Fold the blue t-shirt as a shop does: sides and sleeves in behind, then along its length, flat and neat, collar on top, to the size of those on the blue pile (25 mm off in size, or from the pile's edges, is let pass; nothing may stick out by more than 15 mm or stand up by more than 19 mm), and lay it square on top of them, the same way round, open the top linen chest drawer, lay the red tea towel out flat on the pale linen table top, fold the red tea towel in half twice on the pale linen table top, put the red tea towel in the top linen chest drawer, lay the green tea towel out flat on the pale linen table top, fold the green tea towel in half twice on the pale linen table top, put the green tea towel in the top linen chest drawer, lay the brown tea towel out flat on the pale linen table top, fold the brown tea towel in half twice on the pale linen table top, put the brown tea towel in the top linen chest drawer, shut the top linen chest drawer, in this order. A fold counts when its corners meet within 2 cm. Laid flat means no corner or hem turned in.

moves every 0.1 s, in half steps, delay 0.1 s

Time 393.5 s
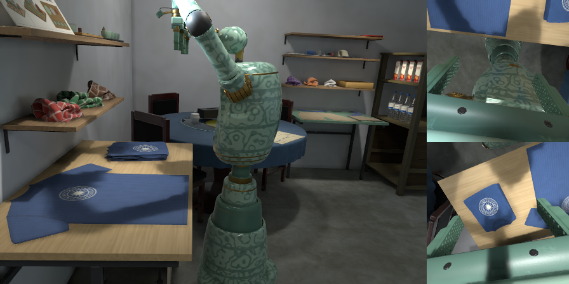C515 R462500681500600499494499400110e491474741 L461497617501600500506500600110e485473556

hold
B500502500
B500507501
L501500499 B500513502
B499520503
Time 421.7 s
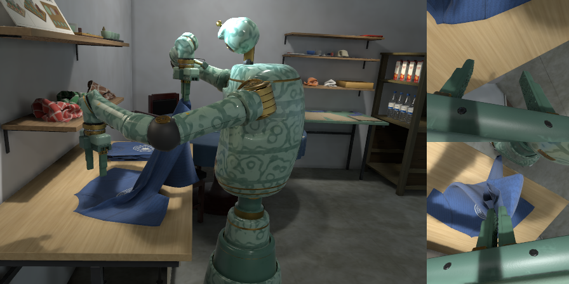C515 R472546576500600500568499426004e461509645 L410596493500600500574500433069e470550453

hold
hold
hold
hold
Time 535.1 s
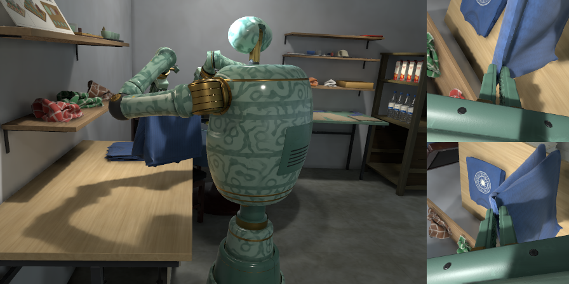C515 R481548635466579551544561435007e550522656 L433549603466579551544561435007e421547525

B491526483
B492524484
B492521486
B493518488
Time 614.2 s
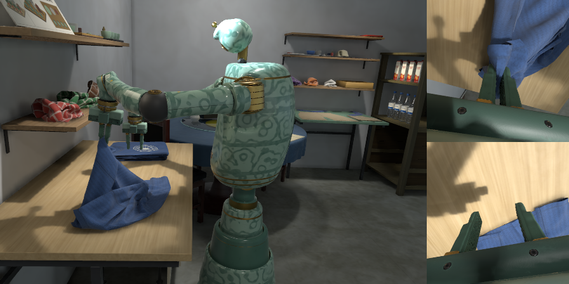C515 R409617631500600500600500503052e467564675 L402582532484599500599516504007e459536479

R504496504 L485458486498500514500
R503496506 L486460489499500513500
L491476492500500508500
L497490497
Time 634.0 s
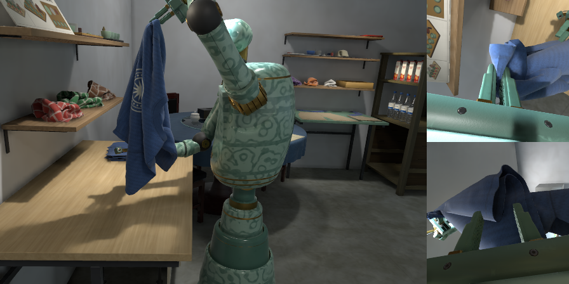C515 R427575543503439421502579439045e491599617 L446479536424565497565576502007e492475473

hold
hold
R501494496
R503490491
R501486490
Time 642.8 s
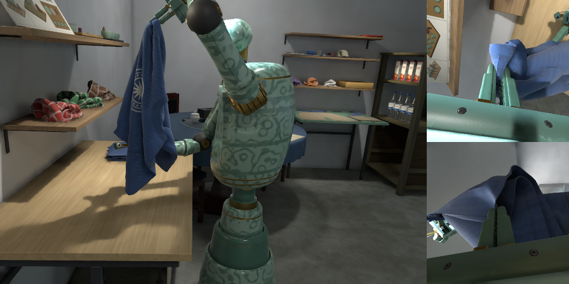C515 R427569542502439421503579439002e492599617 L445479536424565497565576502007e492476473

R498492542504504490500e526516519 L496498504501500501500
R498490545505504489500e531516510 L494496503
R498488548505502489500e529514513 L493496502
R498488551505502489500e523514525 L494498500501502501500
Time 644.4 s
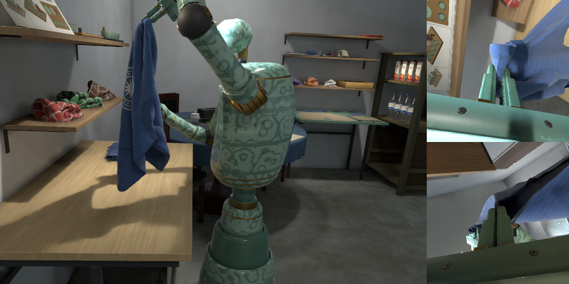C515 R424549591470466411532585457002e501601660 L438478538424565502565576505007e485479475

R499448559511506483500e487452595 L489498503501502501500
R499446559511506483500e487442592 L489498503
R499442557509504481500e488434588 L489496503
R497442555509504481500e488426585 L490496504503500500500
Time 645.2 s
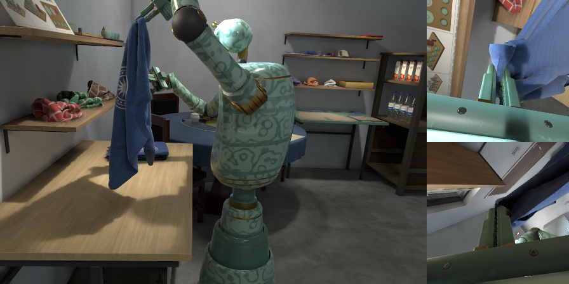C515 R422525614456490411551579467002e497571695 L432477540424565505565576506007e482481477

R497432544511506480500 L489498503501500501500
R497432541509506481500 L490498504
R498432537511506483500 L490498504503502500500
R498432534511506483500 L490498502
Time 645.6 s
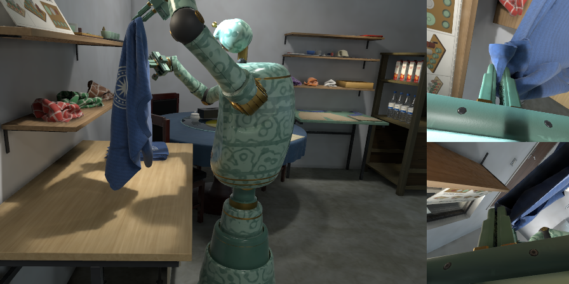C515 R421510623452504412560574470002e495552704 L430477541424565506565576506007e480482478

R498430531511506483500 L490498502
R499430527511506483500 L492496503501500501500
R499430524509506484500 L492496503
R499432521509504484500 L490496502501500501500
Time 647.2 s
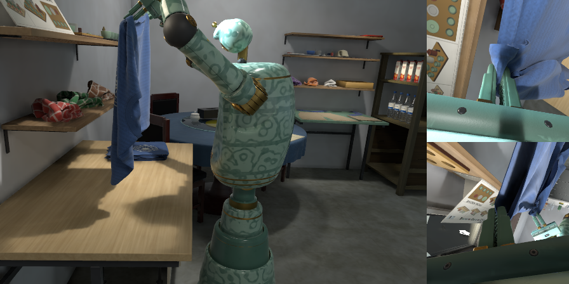C515 R420463635451542424582552476002e475505689 L423476543424565510565575509007e476484481

hold
hold
R503498500
R503498500
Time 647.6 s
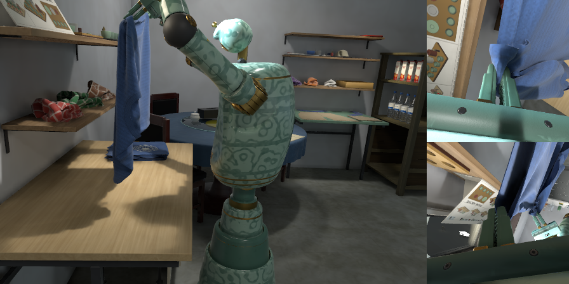C515 R420463635451543424582552476002e475505689 L423476543424565510565575509007e476484481

hold
hold
hold
hold
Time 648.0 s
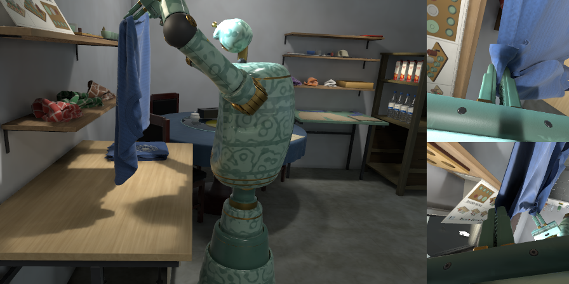C515 R420463635451543424582552476002e475505689 L423476543424565510565575509007e476484481

hold
hold
hold
hold
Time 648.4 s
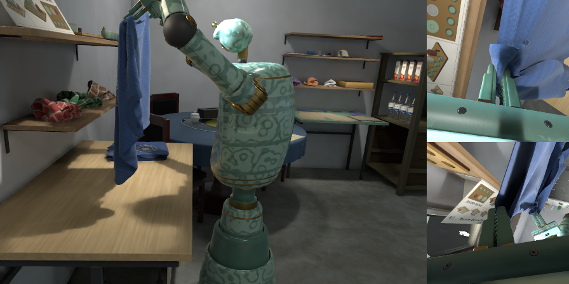C515 R420463635451543424582552476002e475505689 L423476543424565510565575509007e476484481

hold
hold
hold
hold
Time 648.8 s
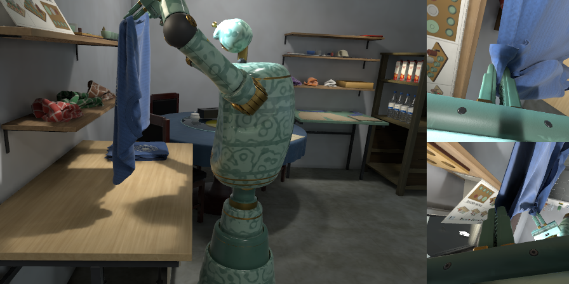C515 R420463635451543424582552476002e475505689 L423476543424565510565575509007e476484481

hold
hold
hold
R494492469 L492508473499500501500
R486484437 L482518450496500502500e492534468
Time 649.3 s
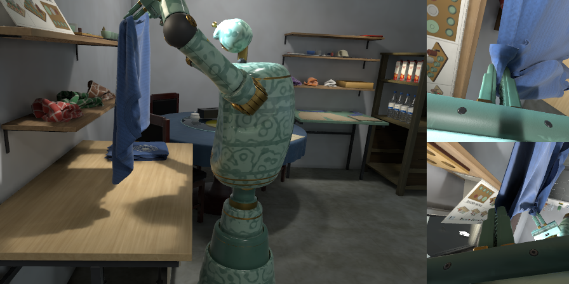C515 R420463634451542424582552476002e475504688 L423476542424565510565575509007e476485479

R481480416 L474522434497498500500
R481480416 L474522434497496500500
R484480424 L479520438496498502500
R484480430 L480518443496498502500
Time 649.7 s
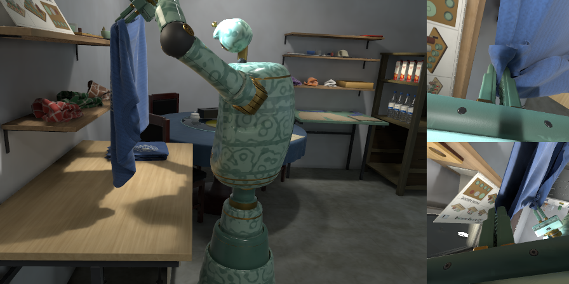C515 R415459617451543424582551477002e469499678 L417481529424564508565576508007e475493472

R482480425 L477520440494498500500
R482480420 L474522437494496500500
R482480420 L477522437
R484480424 L479520441497498500500
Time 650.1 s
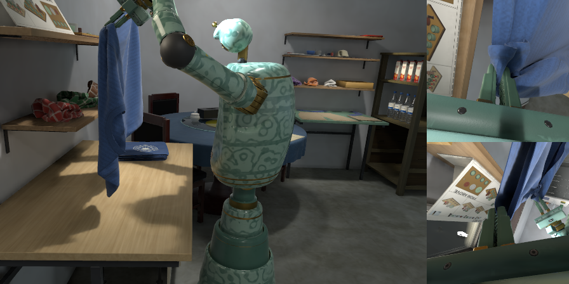C515 R411456601451543424582551477002e464493666 L412486516424565504565576506007e476500465

R482480425 L479520441496498502500
R482478425 L477520440496498502500
R482480423 L476522438494498500500
R482480420 L477522437494496500500e502536483
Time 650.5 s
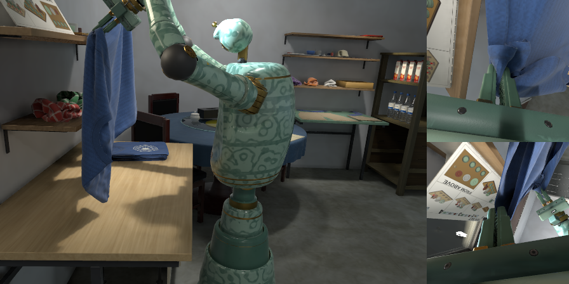C515 R407451585451543424582552477002e462488652 L407490503424564502565576504007e477507460

R482480423 L479520438
R481478424 L477520440496498502500
R481476424 L477520440496498502500
R484480427 L479520444496498502500
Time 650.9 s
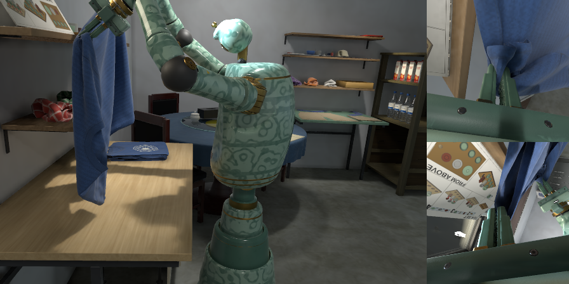C515 R403448568452543424583551477002e465481633 L402495490424565499564576503007e478514457

R490488455 L488512464
R498492484
hold
hold
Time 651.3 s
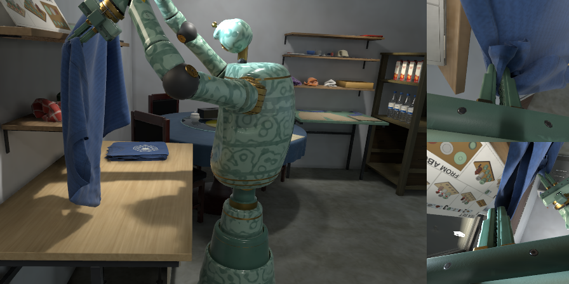C515 R401446560451543424582552476002e469477624 L400498484423564498564577502007e479516456

L501498501
hold
L503498497
R501498501 L501498499
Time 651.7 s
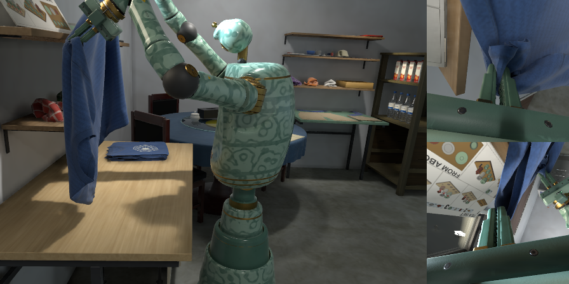C515 R401446560451543424582552476002e469477624 L400498484423564497564577502007e479516456

R501498501
hold
hold
hold
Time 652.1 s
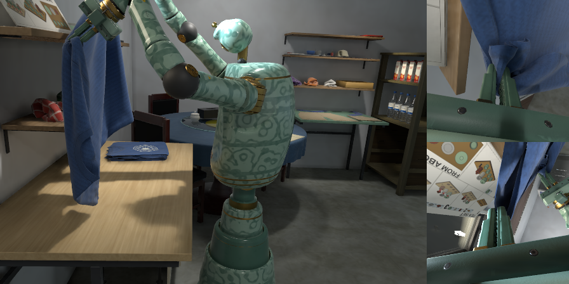C515 R401446560451543424582552476002e469477624 L400498484423564497564577502007e479516456

hold
hold
hold
hold
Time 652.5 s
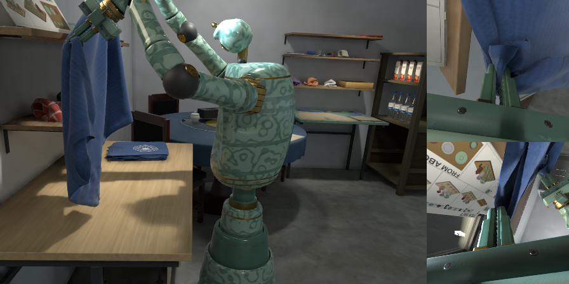C515 R401446560451543424582552476002e469477624 L400498484423564497564577502007e479516456

hold
hold
hold
hold
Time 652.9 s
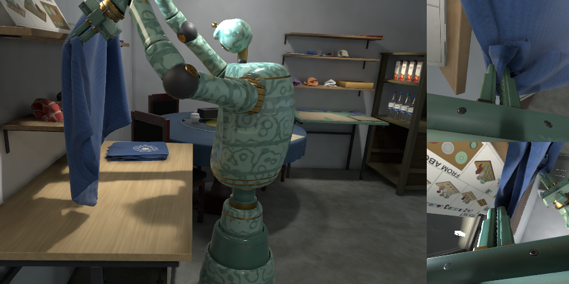C515 R401446560451543424582552476002e469477624 L400498484423564497564577502007e479516456

hold
hold
hold
hold
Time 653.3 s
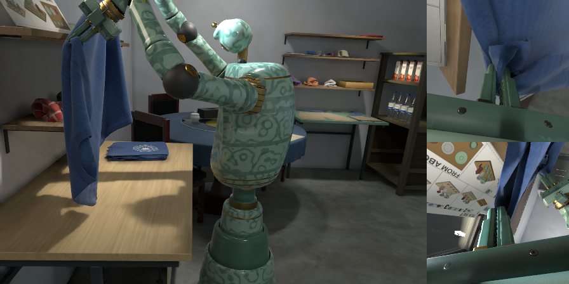C515 R401446560451543424582552476002e469477624 L400498484423564497564577502007e479516456

hold
hold
hold
hold
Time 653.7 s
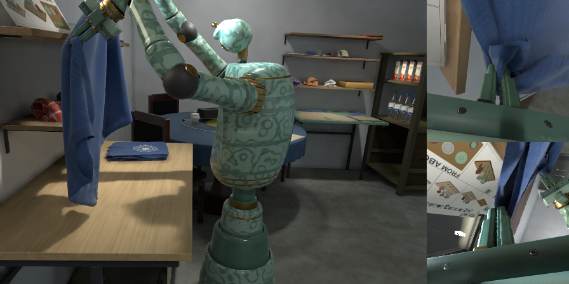C515 R401446560451543424582552476002e469477624 L400498484423564497564577502007e479516456

hold
hold
hold
hold
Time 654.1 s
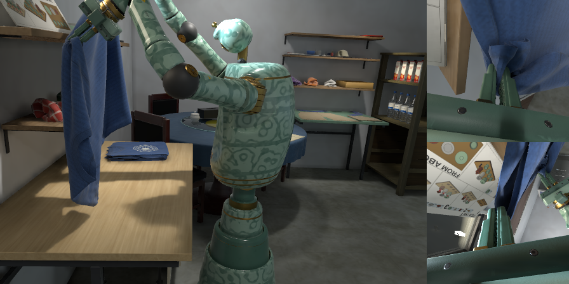C515 R401446560451543424582552476002e469477624 L400498484423564497564577502007e479516456

hold
hold
hold
hold
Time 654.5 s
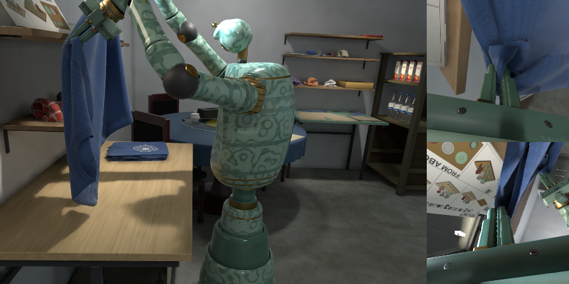C515 R401446560451543424582552476002e469477624 L400498484423564497564577502007e479516456

hold
hold
hold
hold
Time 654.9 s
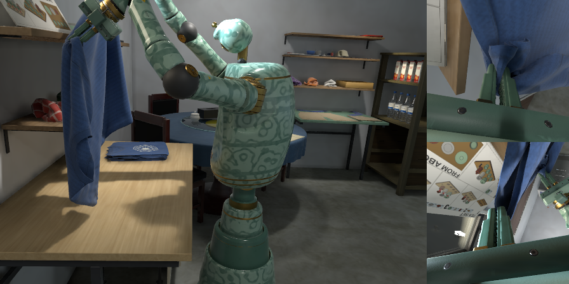C515 R401446560451543424582552476002e469477624 L400498484423564497564577502007e479516456

hold
hold
hold
hold
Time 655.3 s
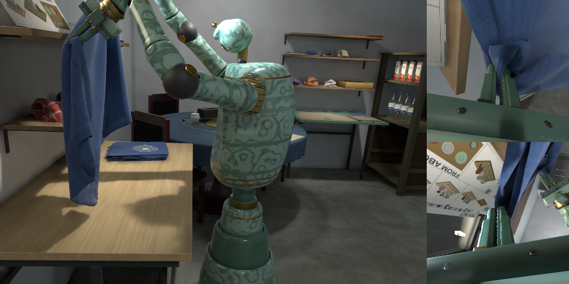C515 R401446560451543424582552476002e469477624 L400498484423564497564577502007e479516456

hold
hold
hold
hold
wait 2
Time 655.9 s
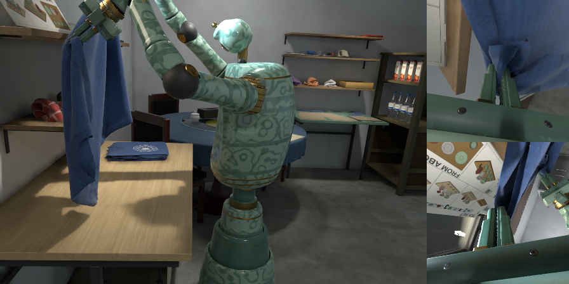C515 R401446560451543424582552476002e469477624 L400498484423564497564577502007e479516456

R497530506 L482526505
R493564513501500499500e443562584 L462554508
R489586520 L451570514
R491588521503498497500 L455570515
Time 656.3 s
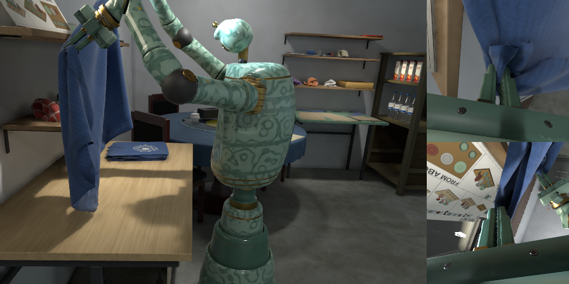C515 R399456562450543425582552476002e461487637 L393507485424564498564576502007e477522456

R496584518504498496500 L468568514
R500582517 L475566512
R501584520503500497500 L481568515
R498588523504498498500 L485572519500498500500
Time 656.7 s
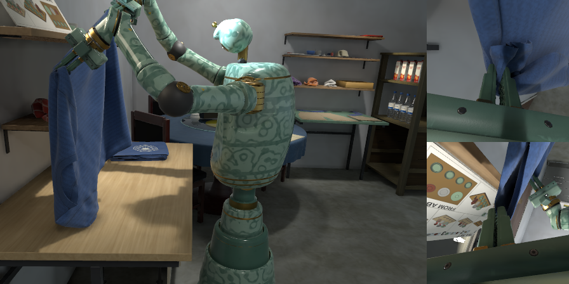C515 R399474566451546426583551477002e455500649 L387522488423564498564577502007e476530457

R499588524507498496500 L495574520500498497500
R502590524508500494500 L502578518501500493500
R505590527507500496500 L505578518501500490500
R504592528507498496500 L506580522501500490500
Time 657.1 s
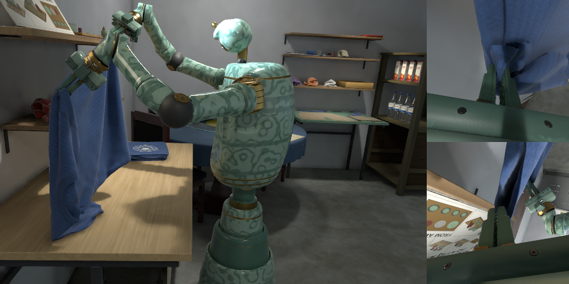C515 R398494571452550428584550479002e453512659 L386539492426568497568574503007e477537456

R502592532507498493500 L505582527498500490500
R502592532507500493500 L506580525500500492500
R505588532507500496500 L509576525501500490500
R506584531507500496500 L511570527501500490500
